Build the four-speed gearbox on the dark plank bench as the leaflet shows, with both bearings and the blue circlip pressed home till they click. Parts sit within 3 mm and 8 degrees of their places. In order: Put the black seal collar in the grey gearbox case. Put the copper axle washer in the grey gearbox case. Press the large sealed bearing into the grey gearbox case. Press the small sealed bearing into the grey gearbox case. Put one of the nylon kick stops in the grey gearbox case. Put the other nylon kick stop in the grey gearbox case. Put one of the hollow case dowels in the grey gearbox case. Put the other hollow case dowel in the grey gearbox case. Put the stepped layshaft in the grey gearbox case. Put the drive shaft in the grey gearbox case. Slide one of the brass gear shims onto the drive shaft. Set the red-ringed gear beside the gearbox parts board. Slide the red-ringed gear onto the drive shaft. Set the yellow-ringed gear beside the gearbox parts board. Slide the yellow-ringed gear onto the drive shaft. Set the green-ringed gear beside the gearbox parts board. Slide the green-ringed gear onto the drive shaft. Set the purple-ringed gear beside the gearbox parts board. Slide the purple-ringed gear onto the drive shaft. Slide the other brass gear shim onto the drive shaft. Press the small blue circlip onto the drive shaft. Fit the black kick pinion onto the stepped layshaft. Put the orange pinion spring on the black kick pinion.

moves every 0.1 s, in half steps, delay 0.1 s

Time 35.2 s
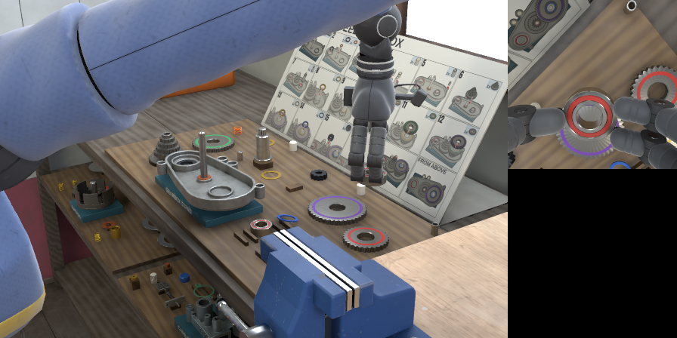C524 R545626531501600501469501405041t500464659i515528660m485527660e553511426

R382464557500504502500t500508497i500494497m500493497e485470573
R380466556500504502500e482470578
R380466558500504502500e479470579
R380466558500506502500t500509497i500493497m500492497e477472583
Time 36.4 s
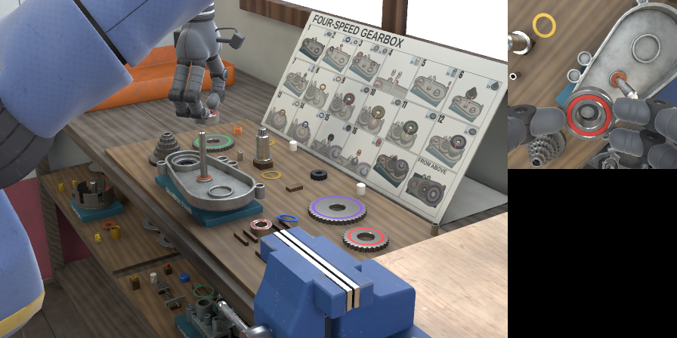C524 R471610567501600499460500408040t500464660i515527659m485526659e532491481

R452592522501502502500e499558567
R479590510t500514494i500489495m500489495e510560545
R494566501e513546524
R499530498t500516493i500489495m500489495
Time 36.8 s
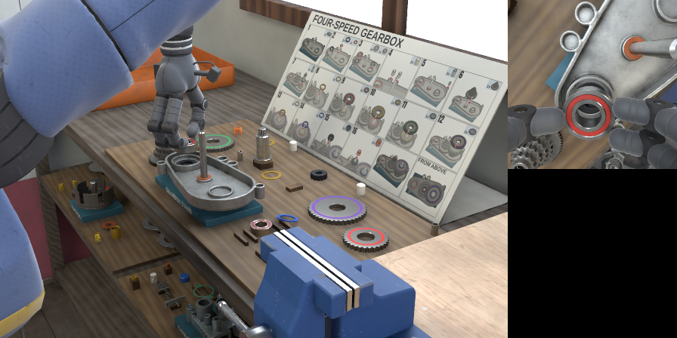C524 R463628571500600499459500409040t500464661i515527659m485526659e529500497

R499506498
Ri500488494m500488494
hold
Rt500518492i500487494m500487494
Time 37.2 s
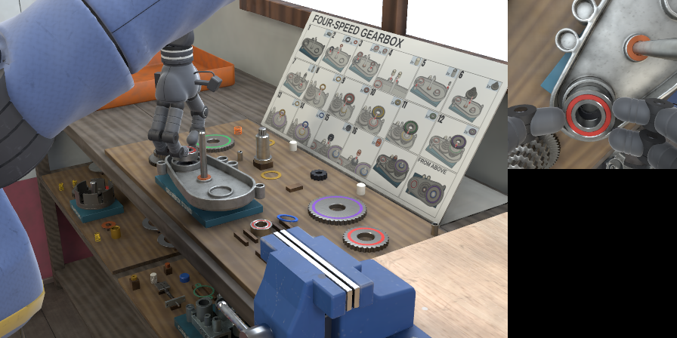C524 R463630571500600500459500409040t500464661i515527659m485526659e530502498

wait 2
R498498500t500519491i500486494m500486494
hold
Rt500520490m500485493
R498496500
Rt500521490i500485493
R498498500
R499500498
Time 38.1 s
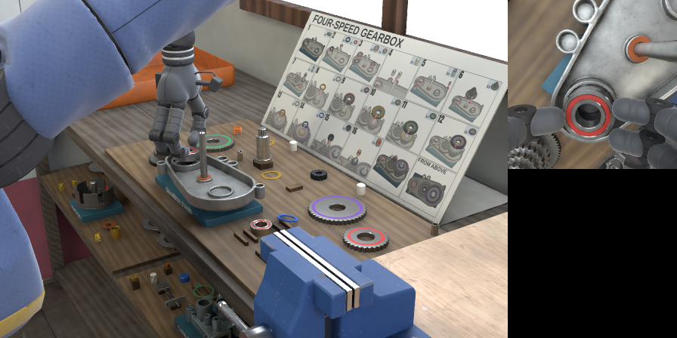C524 R463630571500600500459500409040t500464661i515526659m485526659e530502497

R499508498
R498514500
R498512500
hold
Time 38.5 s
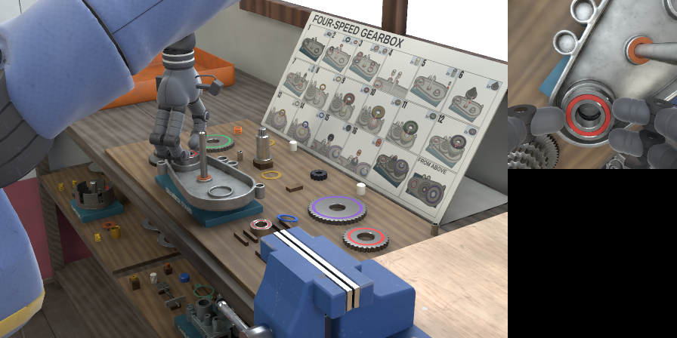C524 R464633570500600500459500409040t500464661i515526659m485526659e531504498

hold
R498500500t500513495i500491496m500491496
R498498500t500501500i500499500m500499500
Rt500499502i500501500m500501500
Rt500498503i500503500m500503500
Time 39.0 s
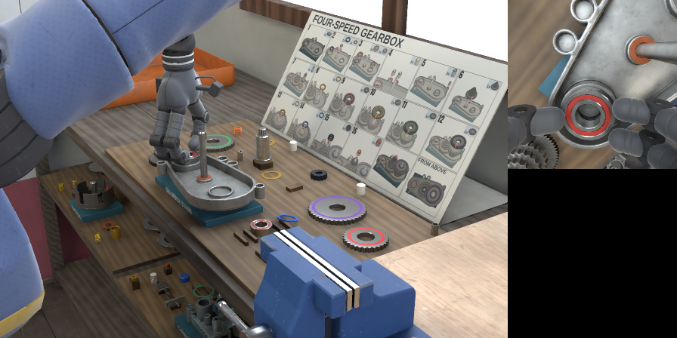C524 R463633570500600500459500409040t500464661i515526659m485526659e531504498

R500504502t500497505
R498508501
R498506501
Rt500497501m500501500
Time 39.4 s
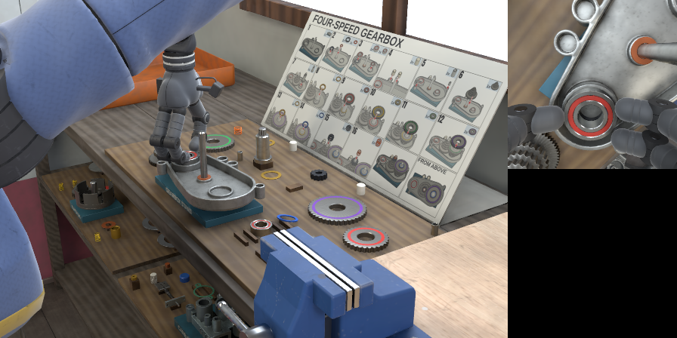C524 R464633571500600501459501409044t500463664i515529659m485528659e531504498

hold
Rt500496501m500501501
Rt500501498i500497501m500498502
R496506499t500506495m500497502
Ri500496501
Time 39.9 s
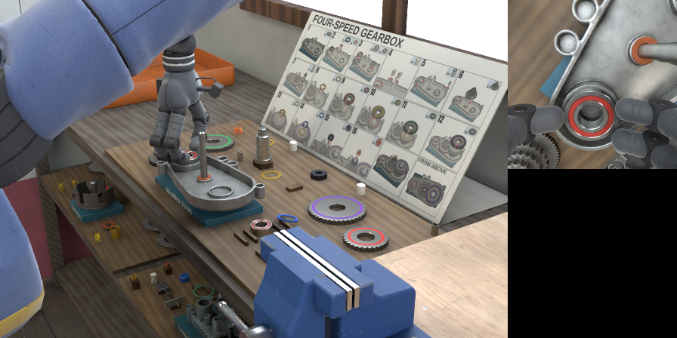C524 R464633571500600501459501409043t500463663i515529659m485528658e531505498

R498504500t500500497i500501500m500497501
hold
Rm500496501
Ri500501500
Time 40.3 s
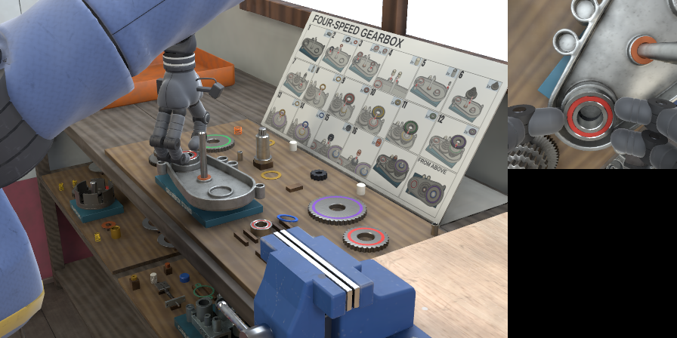C524 R464634571500600500459500409043t500463659i515529660m485527659e531505498

hold
Rm500496502
Rt500504499i500498500m500499501
hold
R498512500
R498518500
R498522500
R498528500
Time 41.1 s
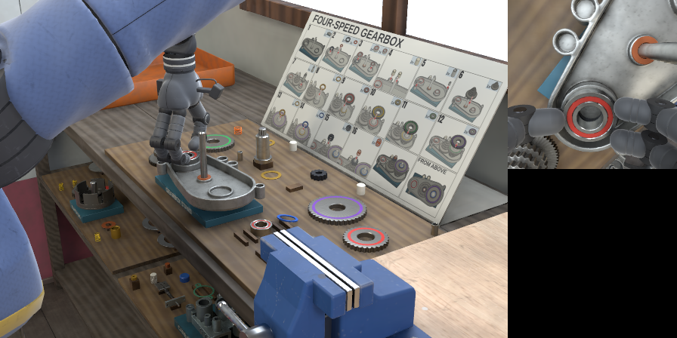C524 R464634571500600500459500409041t500464658i515528660m485527657e531505499

hold
hold
R498516500
R498510500
R498502500
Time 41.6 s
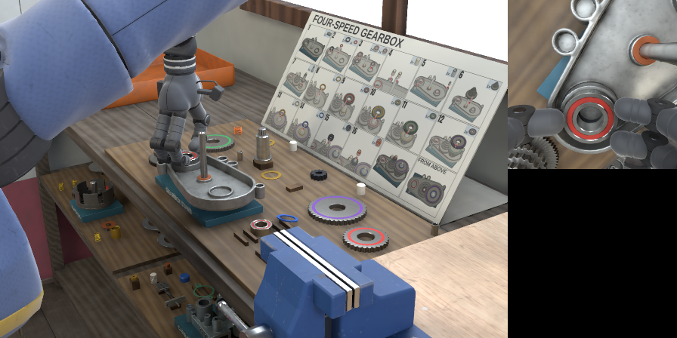C524 R464635571499600500459500409041t500464658i515528660m485527655e532506499

R498498500
R496496499i500498499
R496496499t500503499m500498502
Rt500503499i500497499m500498501
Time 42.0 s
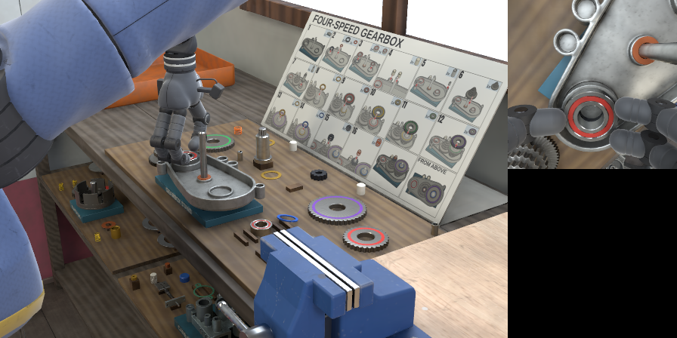C524 R464634571499600500459500409040t500465659i515529660m485527658e531506498

Rt500504499m500497500
hold
Rt500505498i500496499
R498496500t500506497i500495498m500498499
R498484500m500498500
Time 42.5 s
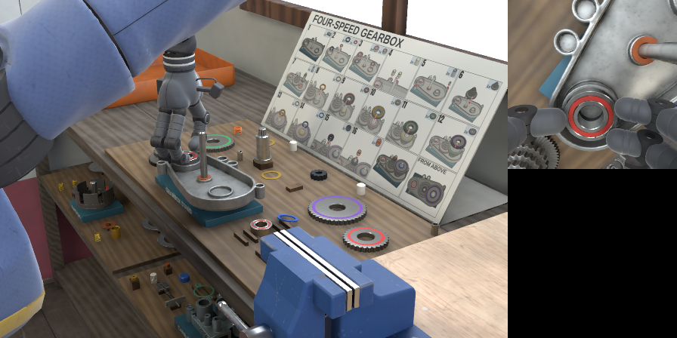C524 R464634571500600500459500409038t500465659i515529660m485524658e531505499

R496472499t500507497i500494498e496482491
R496474499t500509497i500491497m500496500
Rt500506499i500493499m500495500
Rt500501502i500499502m500500502
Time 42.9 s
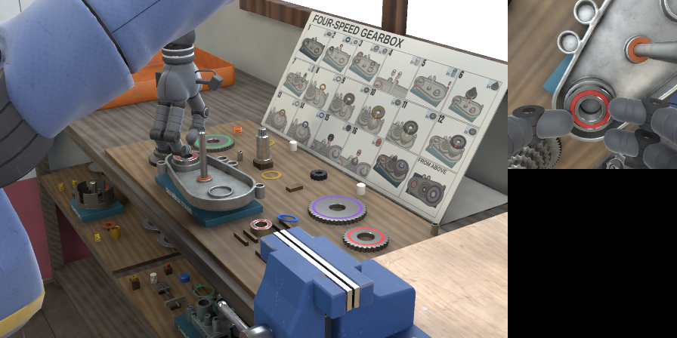C524 R464630571500600500459500409026t500473656i515522658m485521658e530502497

Rt500502503i500498502m500498502
Rt500503502i500497502m500497502
Rt500505501
Rt500505500i500495500m500495500
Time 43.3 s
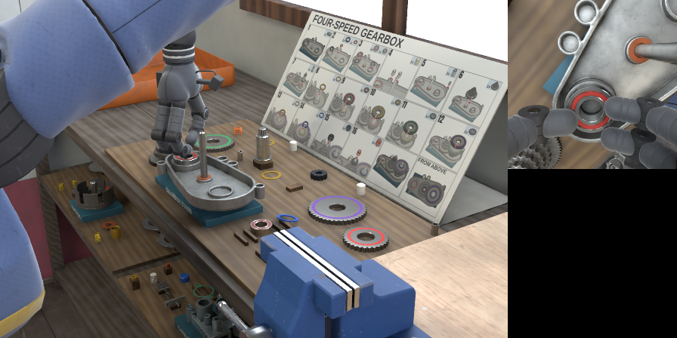C524 R464630571500600500459500409020t500476658i515519660m485518660e531502497

Rt500505500i500495500m500495500
Rt500504500i500495500m500495500
Rt500504500i500495500m500495500
Rt500504500i500495500m500495500
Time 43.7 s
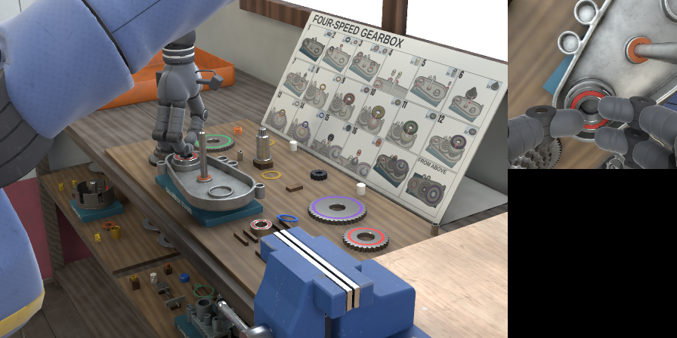C524 R464630571500600500459500409009t500482659i515513660m485513660e530502497

Rt500504500i500495500m500495500
Rt500504500i500495500m500496500
R498500500t500497500i500507500m500508500
R498506501
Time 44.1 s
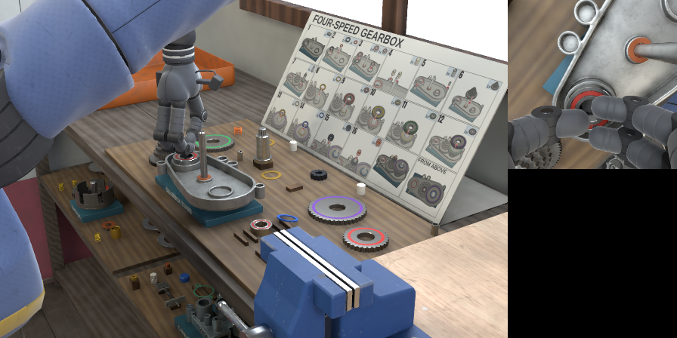C524 R464630571500600500459500409000t500486659i515508660m485507660e530502497

R498512501
R498514501
R498516500
R498518500
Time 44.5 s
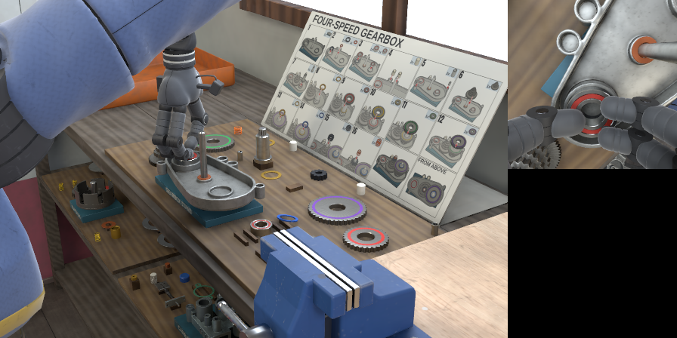C524 R464633571500600500459500409012t500482659i515516660m485517660e531504498

R496520499
R498526500
R498530500
Rt500500502i500501502
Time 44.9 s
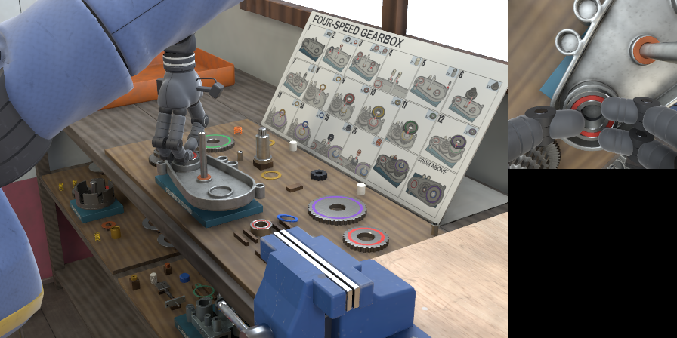C524 R464634571500600501459501409013t500482657i515517658m485517658e531505499

R498524500t500501502i500501502m500501502
R498514500t500503500i500499501m500499501
R496502499t500506499i500497500m500497500
R497492497t500508498i500494499m500494499
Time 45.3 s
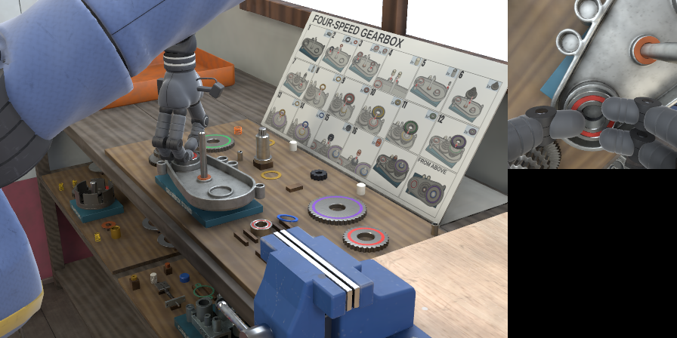C524 R464634571500600500459500409013t500482657i515517658m485518658e531505499

R496480499t500506498i500495499m500495499e498486491
R496472499t500495503i500502502m500502502
R496474499
hold
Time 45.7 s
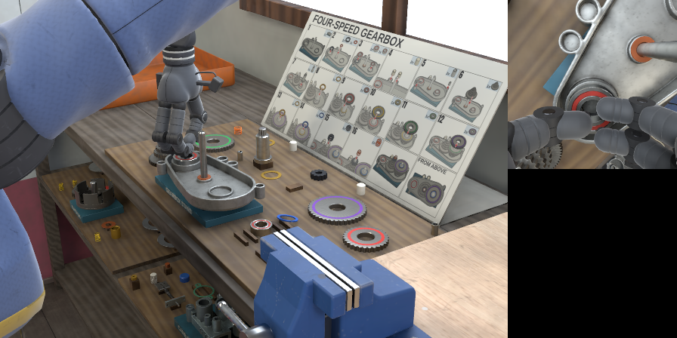C524 R464630571500600500459500409005t500486657i515514658m485514658e530503498

R498496500
hold
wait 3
R496498499
hold
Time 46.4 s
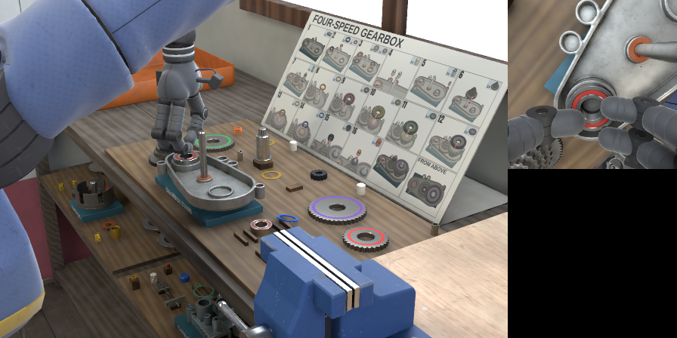C524 R464629571500600500459500409013t500482659i515517660m485517660e530502497

hold
R498466500t500497500i500503500m500503500
R499434496t500488501i500512500m500511500
R512408476500502500500t500488501i500512500m500512500e503450443
R528408451498506500500e513450419
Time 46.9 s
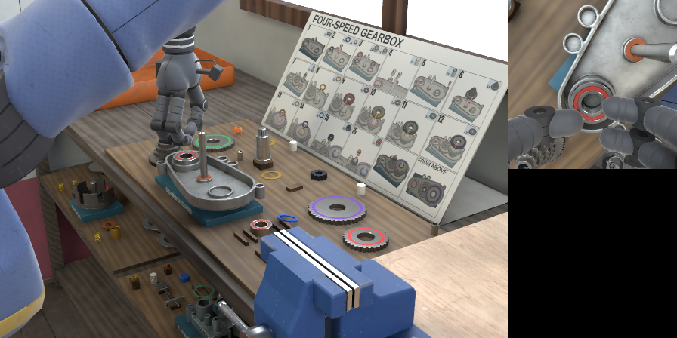C524 R464625571500600500459500409015t500480659i515518660m485518660e530498494

R549438423500510500500t500496499e534476397
R564482400500512500500t500499499e550504384
R573516390498514500500e558526382
R573532390498516500500e556538384
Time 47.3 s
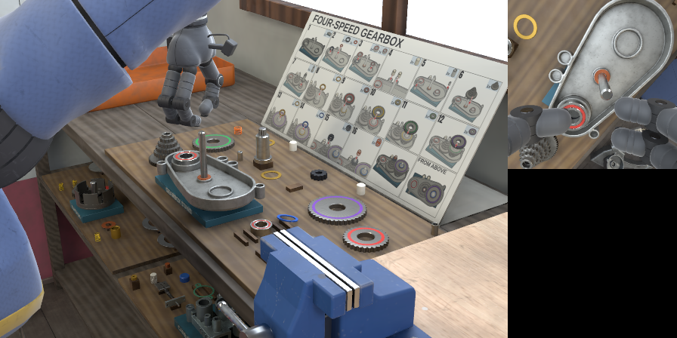C524 R473611556500600501454501411037t500469659i515529660m485529660e536492473

R568540393498516500500e553546385
R566544392498516500500e546550383
R563556396498514500500e542560389
R559568407498514500500e537568402
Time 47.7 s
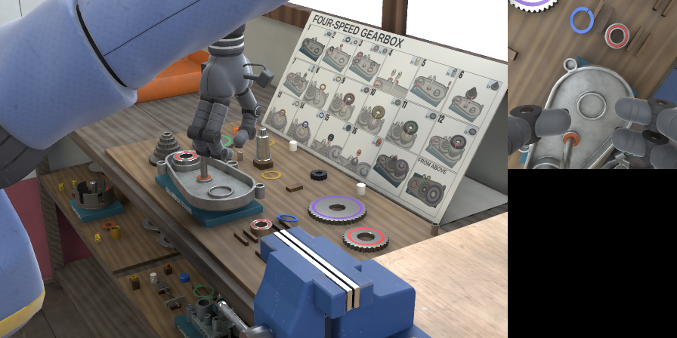C524 R489619533500600501444501417037t500469659i515529660m485529660e547501448

R542578434498510500500e531566437
R524576460499508498500e522556474
R508546483
R499514496
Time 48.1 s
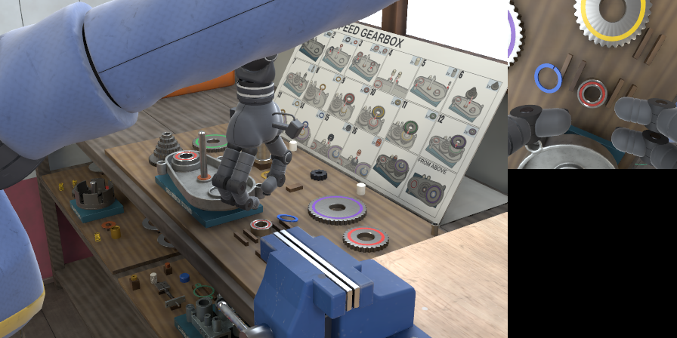C524 R499635518499600501437500422037t500469659i515529660m485529660e554513434

hold
hold
R502516500
R504534501
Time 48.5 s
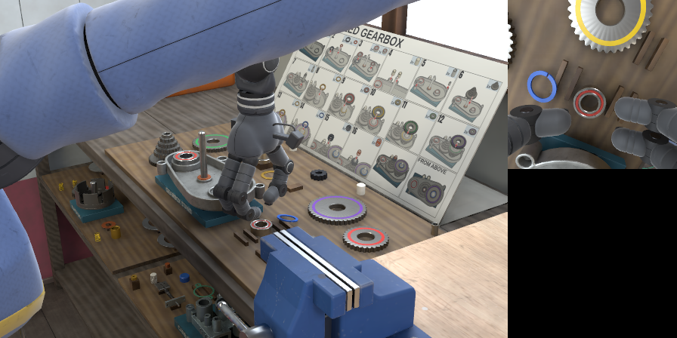C524 R499637518500600500437500422037t500469659i515529660m485529660e554515434

R502540500
R500530502
R498516501
R496504499
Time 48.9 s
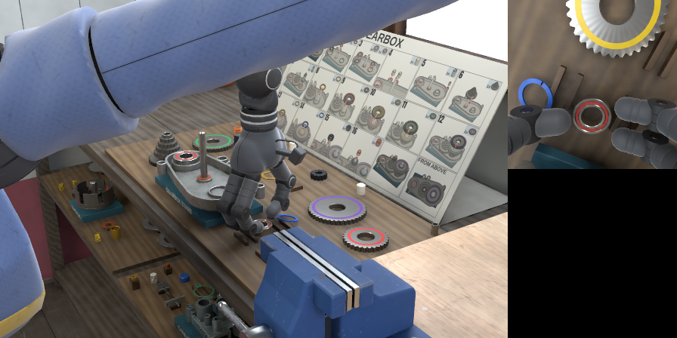C524 R500644518500600500437500422037t500469659i515529660m485529660e556519436

hold
hold
Rt500505500i500496500m500496500
Rt500506500i500495500m500495500
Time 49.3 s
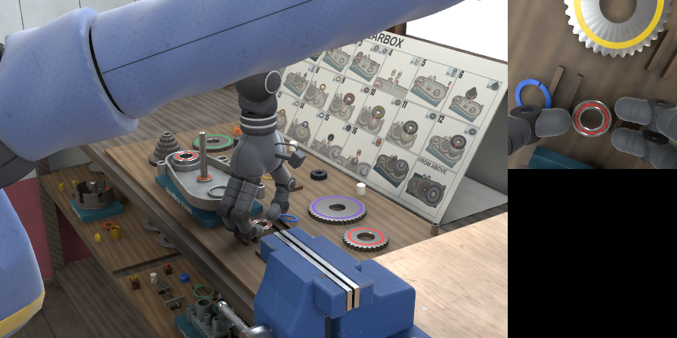C524 R500645518500600500437500422037t500469659i515529660m485529660e556520436

hold
Rt500498500i500495500m500495500
Rt500498500i500499500m500499500
Rt500503497i500496498m500496498
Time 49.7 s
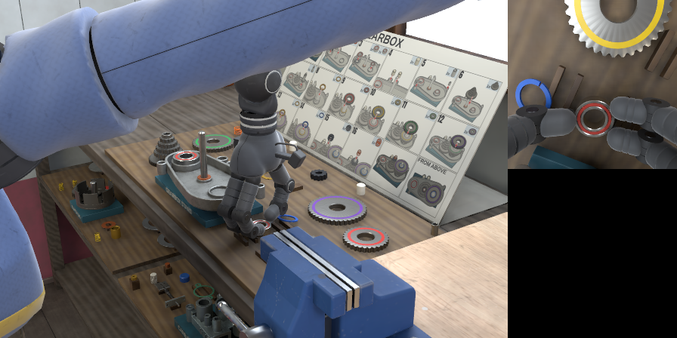C524 R500645518500600500437500422029t500473659i515524660m485524660e556520436

Rt500511495i500493496m500493496
Rt500514493i500489495m500489495
R498494500
R498476501t500515494i500487495m500487495e497488487
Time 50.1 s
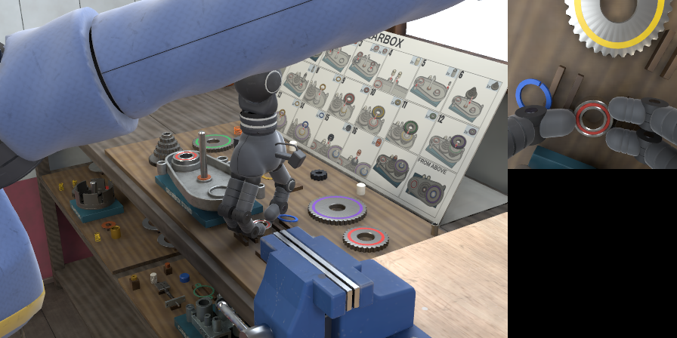C524 R500645518500600500437500422028t500474658i515523660m485524660e556520436

R497452503t500515493e491474484
R494424515i500487494m500487494e487460487
R488410532e481450504
R475422562e477450546
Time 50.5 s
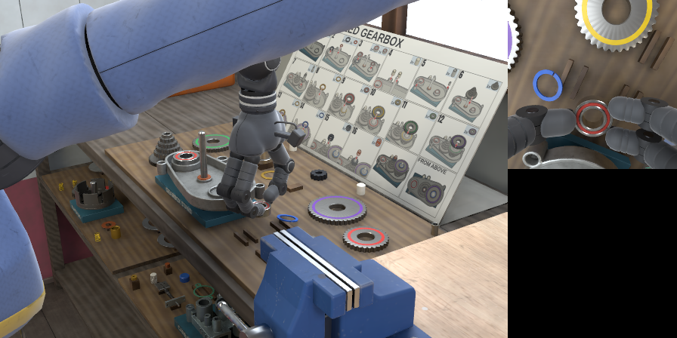C524 R499634520500600501437501422027t500474659i515523660m485524660e554514435

R458448583e477458583
R434482581e477474606
R421510564e480492604
R432532536e489512582
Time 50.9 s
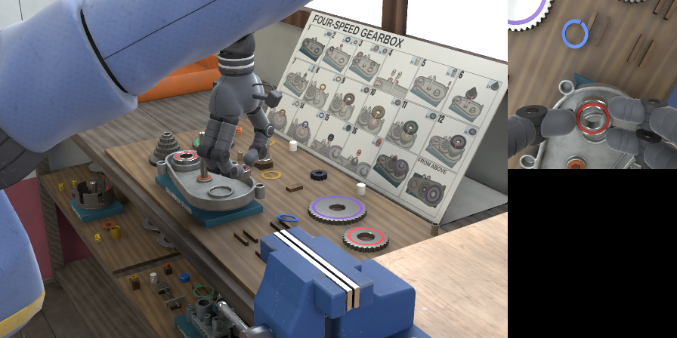C524 R489626535501600500437500422027t500474659i515523660m485524660e549504451

R455542516e500524551
R479530503
hold
hold
